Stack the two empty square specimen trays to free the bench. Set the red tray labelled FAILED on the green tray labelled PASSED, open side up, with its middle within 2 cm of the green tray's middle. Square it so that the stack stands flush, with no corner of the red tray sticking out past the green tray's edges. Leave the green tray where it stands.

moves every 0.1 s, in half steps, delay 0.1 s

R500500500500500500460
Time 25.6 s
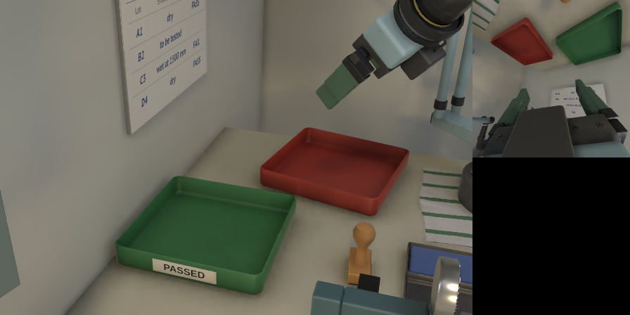C527 R537557416467572561426521436094

R498502507496506506460
R496504514490516514460
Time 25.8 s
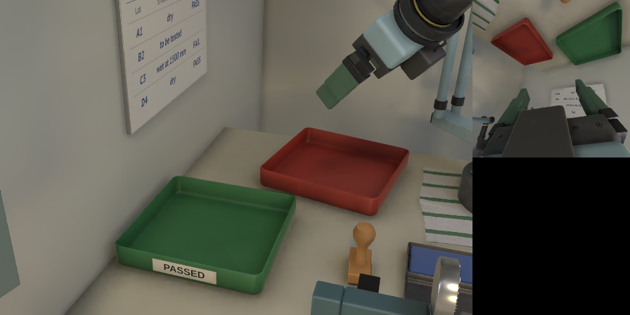C527 R537557416467572561426520436094

R495508525483526524500
R494514533476536535500
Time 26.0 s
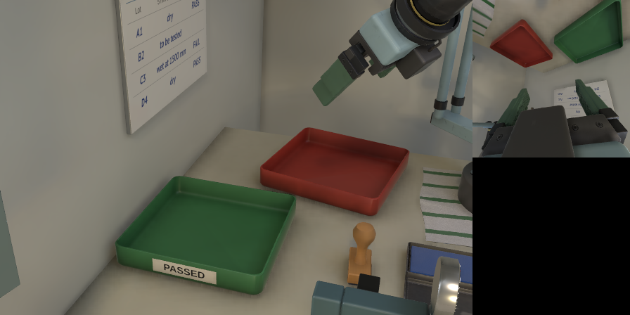C527 R536558418467573560420512441094

R493520538469546541460
R492526540466550544467
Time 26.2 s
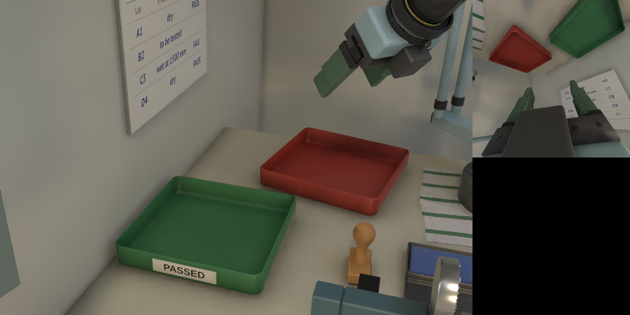C527 R536560422465574558412495453065

R494530540464552545500
R494534540462554546500
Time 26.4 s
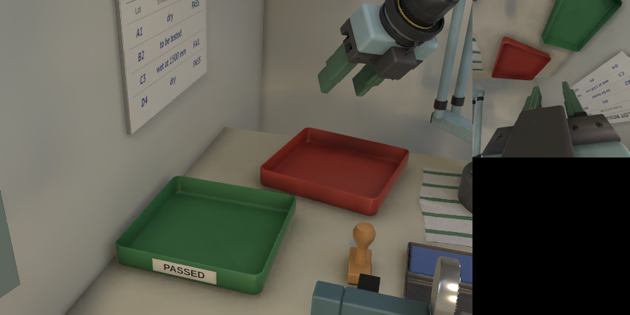C527 R535563426463575555407475471040

R493536538460556544500
R494536533461556542500
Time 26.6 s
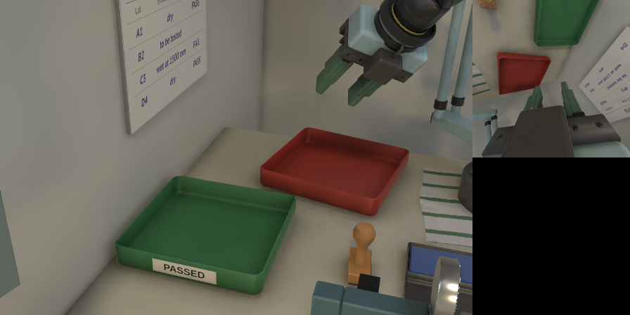C527 R534566430461576552410458495040

R496538533460556540500
R496540533460556540500
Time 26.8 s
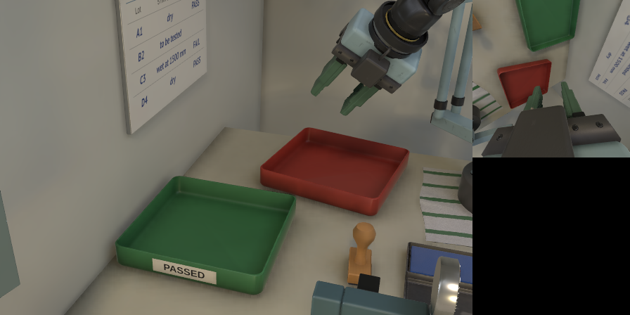C527 R534570434460578549419445520040

R493540532460556538500
R495542529457558537500
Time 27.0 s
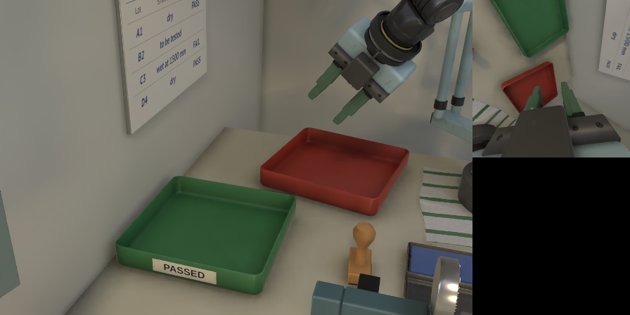C527 R533576438458579545438439549040

R494542527457558537500
R493544525458558534500
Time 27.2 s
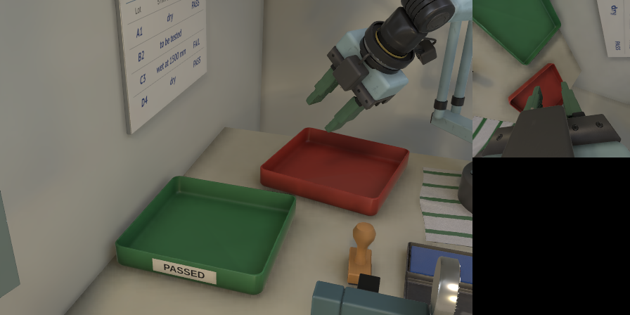C527 R532580441456580541459441570040

R493546523457558535500
R494546521456558533500
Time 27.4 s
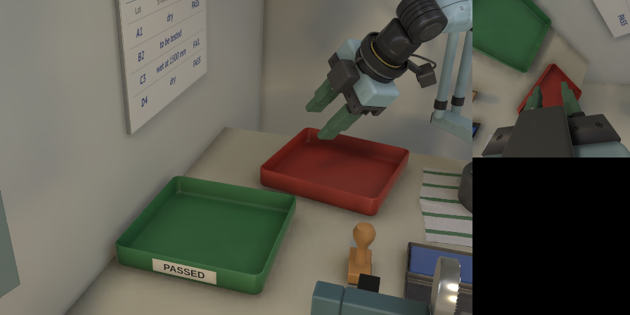C527 R532584443455580539476447581040

R494546521455558531500
R491546518455558529500
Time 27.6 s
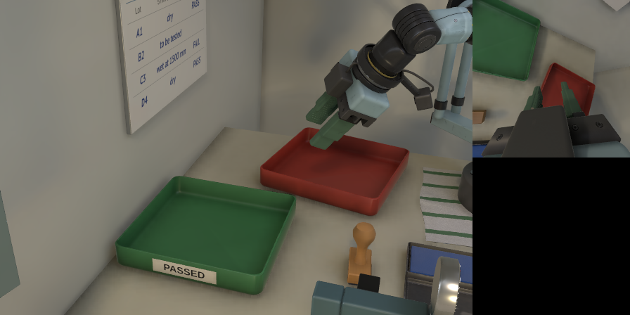C527 R531590446453581535506464593040

R492544515456556527500
R493540511461550523500
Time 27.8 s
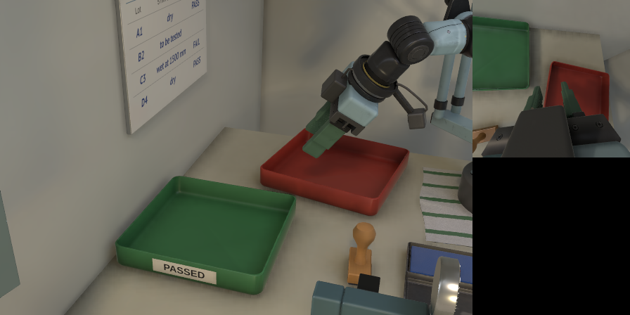C527 R530594447452581532524477594040

R492536509470538518500
R492532507480526511500
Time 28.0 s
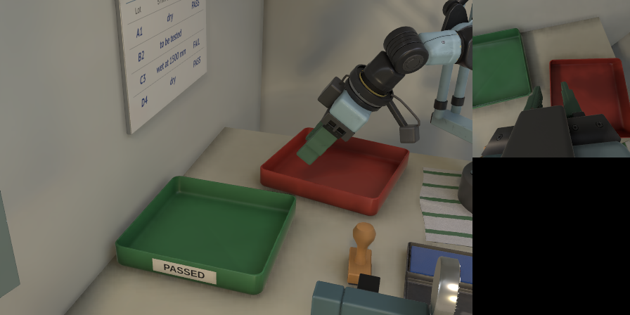C527 R529598448451582530541492591040

R495522504489514506500
R498510501
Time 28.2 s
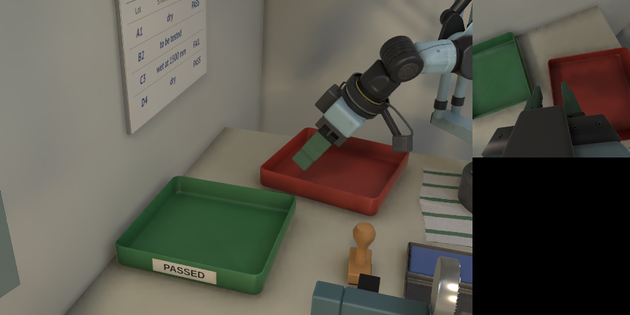C527 R528602449450582529549500587040

hold
hold
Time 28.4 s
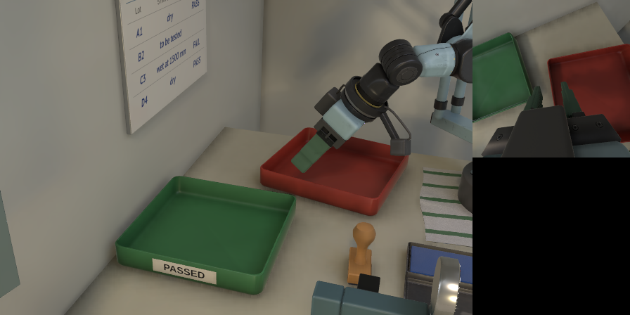C527 R528602449450582528550500587040

R489514506500500500500
R477530514
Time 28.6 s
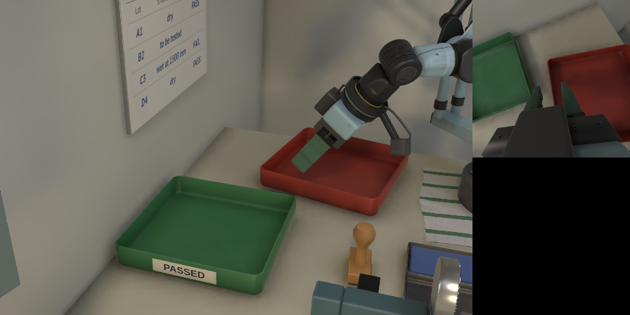C527 R528602449450582528549500587040

R468542519501500502500
R466546519503500501500
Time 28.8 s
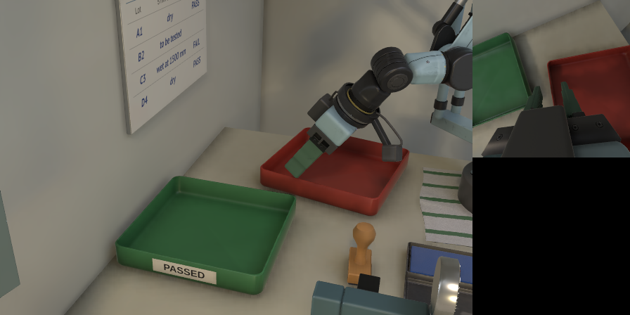C527 R525606451450582528550500587040

R469542516
R479536513
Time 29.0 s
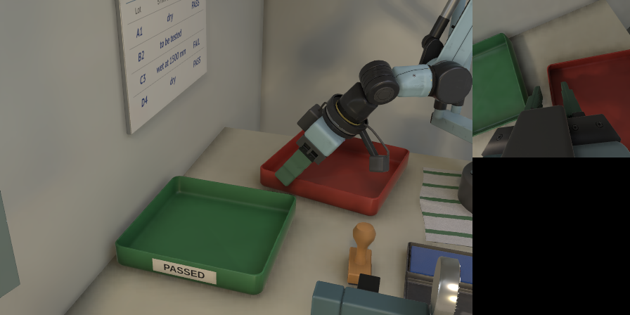C527 R521612453449581529550500587040

R486526509
R493518504
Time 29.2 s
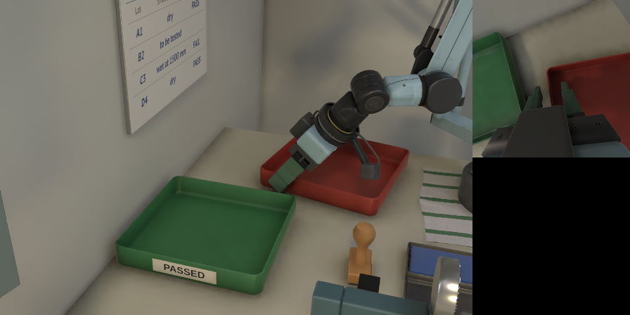C527 R520615454449581529550499587040

R496510501
hold
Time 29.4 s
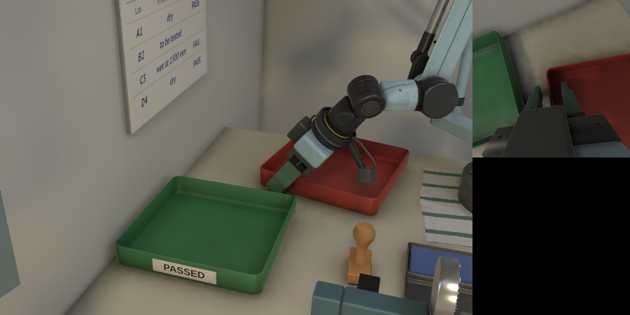C527 R519616454449581529550499587040

hold
hold
R500500500500500500460
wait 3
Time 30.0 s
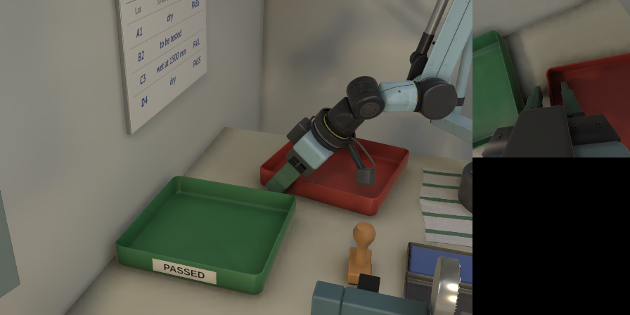C527 R519617454449581529550499587040

hold
hold
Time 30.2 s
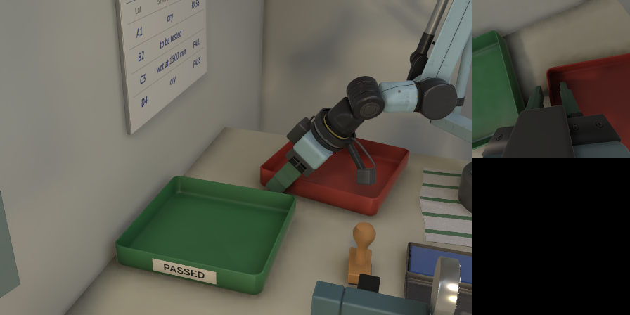C527 R519617454449581529550499587028

hold
hold
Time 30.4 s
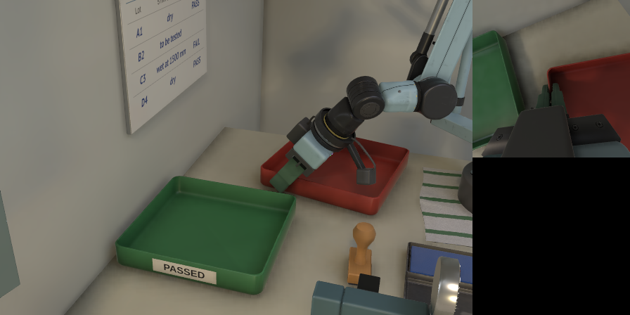C527 R519617454450581529550499587007

R500496500502498499500
R500490500506494498500
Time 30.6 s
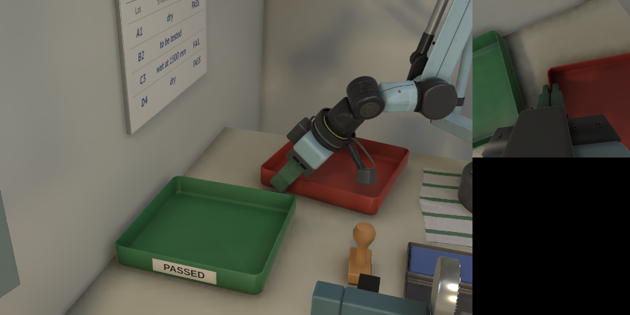C527 R519617454450581529550499587007

R500480500509492495500
R500468500512492492500
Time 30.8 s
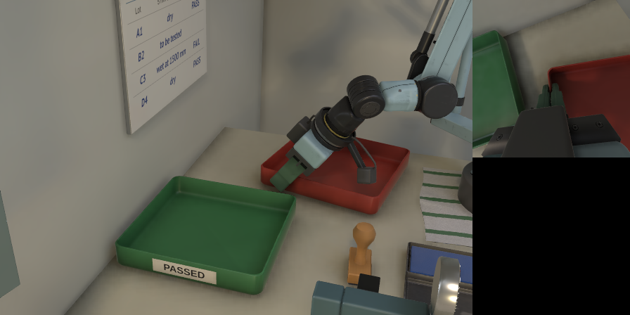C527 R519615454449581530547497588007

R494448494510494493500
R482426483505496496500
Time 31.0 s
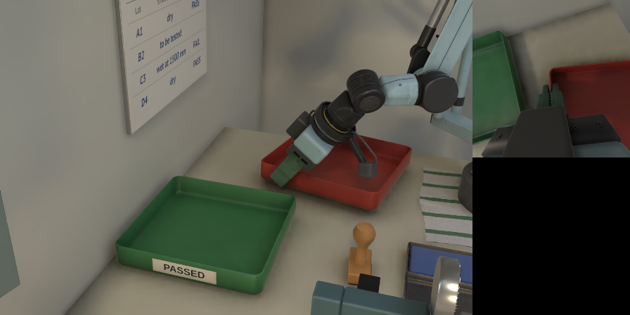C527 R519613454451581531545493589007

R463430463502498499500
R443454440503496501500
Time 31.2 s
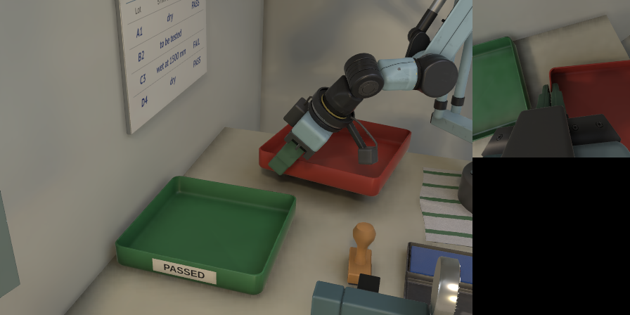C527 R516603452452581532544491589007

R428478426503492501500
R426492421500490500500
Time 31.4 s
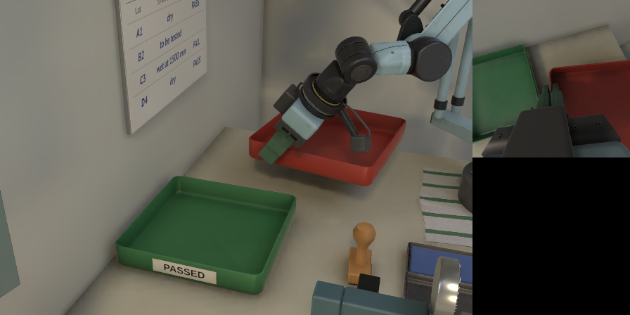C527 R509599445451581532542490590007

R430498418500488500500
R428500414500486500500
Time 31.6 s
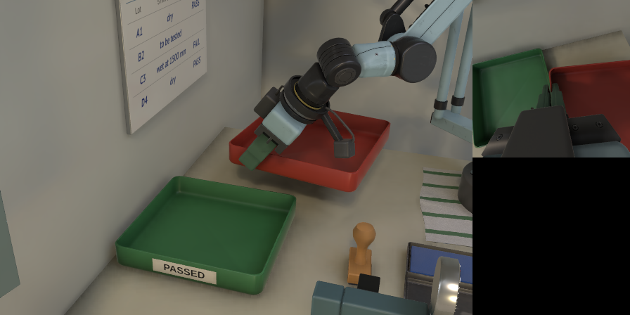C527 R502599436450581530539490592007

R429500416500486500500
R431500415500486500500
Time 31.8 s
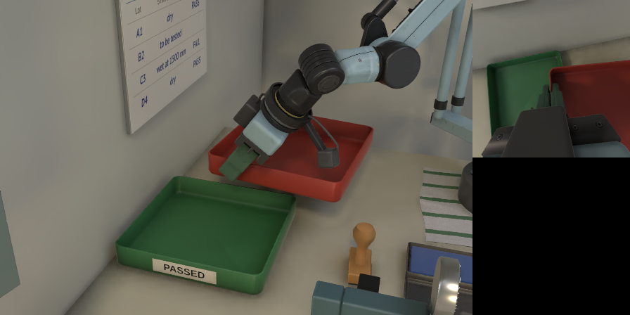C527 R494599427448581528535490593007

R431502415500488500500
R427502416500488500500
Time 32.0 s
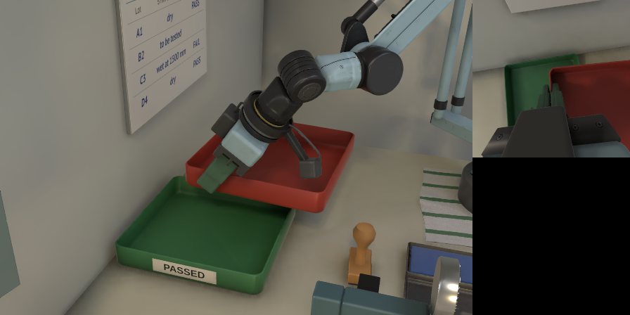C527 R488599421447581526531490594007

R432504425500492500500
R439508435500494500500
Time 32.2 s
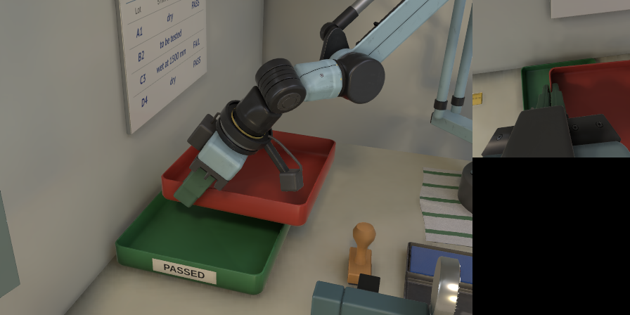C527 R479599410446581523527490596007

R453514452
R467518470
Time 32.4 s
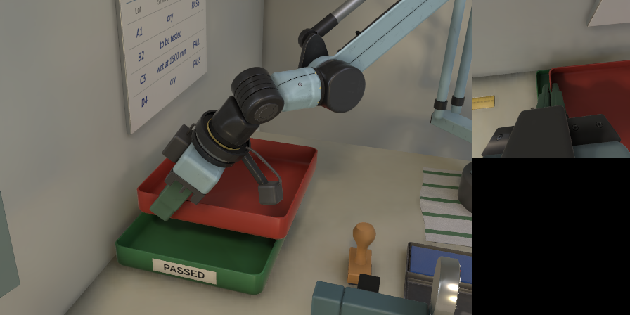C527 R474600405446581523526490596007

R482516485
R494508494
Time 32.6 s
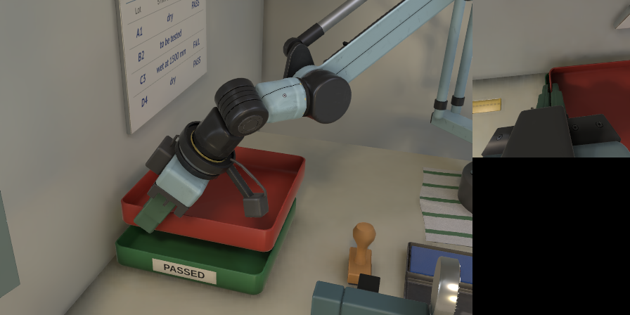C527 R470602401445581522525490596007

R499502498
R500500500
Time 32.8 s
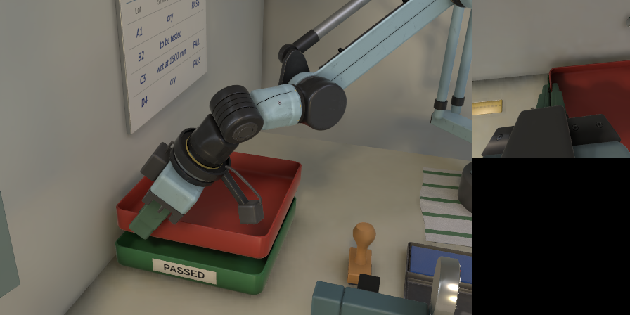C527 R470603400445581522525490596007

hold
R498504501
R495510497
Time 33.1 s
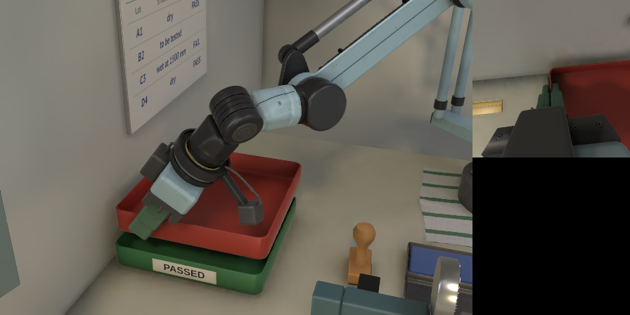C527 R469603400445581522525491596007

R494514496499500498500
R496516495
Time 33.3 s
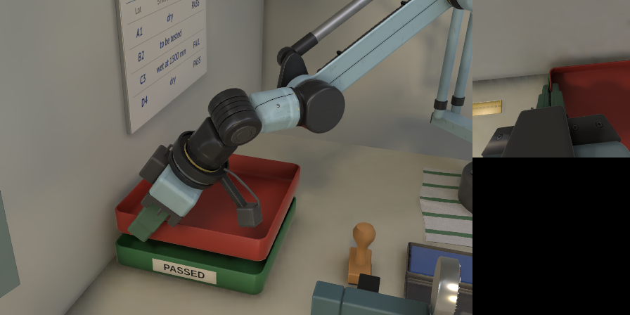C527 R469604400445581522525491596007

R497516497
R499514498
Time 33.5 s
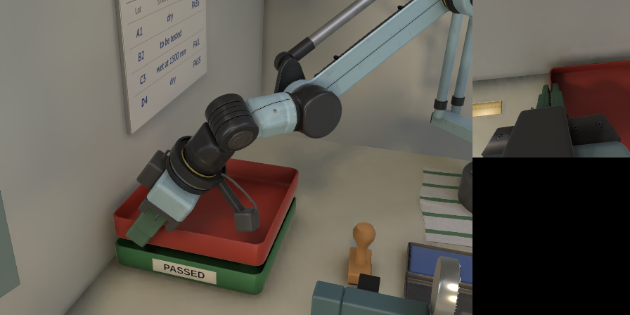C527 R468606399446581522525491596007

R500508500
R500504500
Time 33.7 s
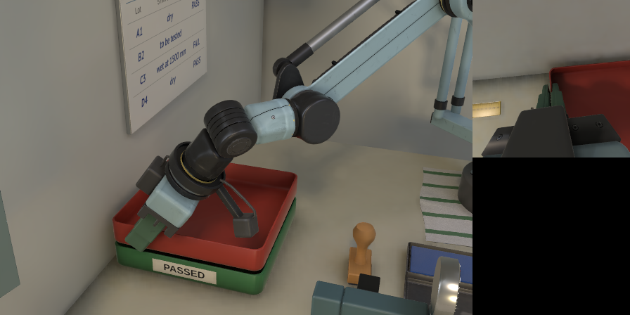C527 R468608399445581522525491596007

R500502500
hold
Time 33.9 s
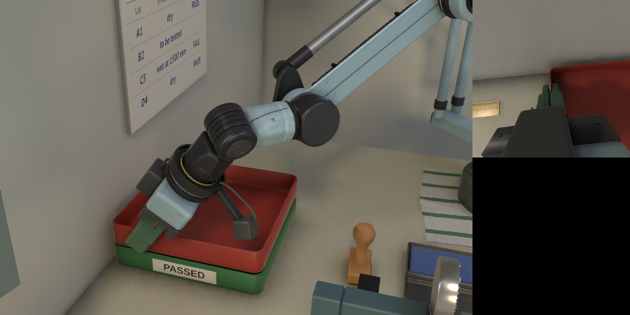C527 R468608399445581522525491596007

hold
R500502500500500500540
R500502500500500500540
R500502500500500500540
R500502500500500500540
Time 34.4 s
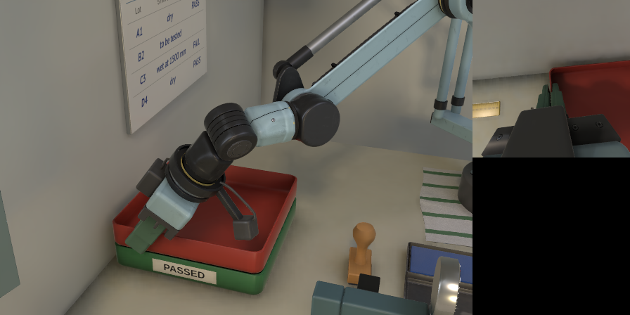C527 R468608399445581521525491596008

R500502500500500500535
hold
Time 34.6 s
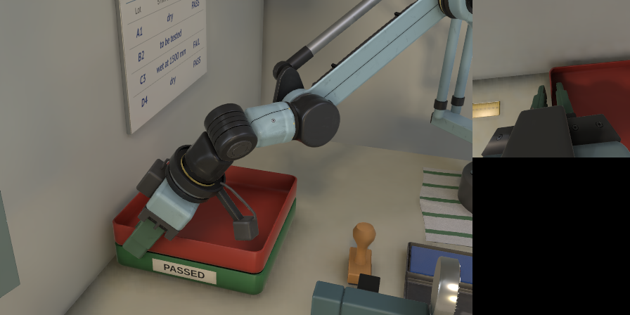C527 R468608399445581521525492596037

hold
hold
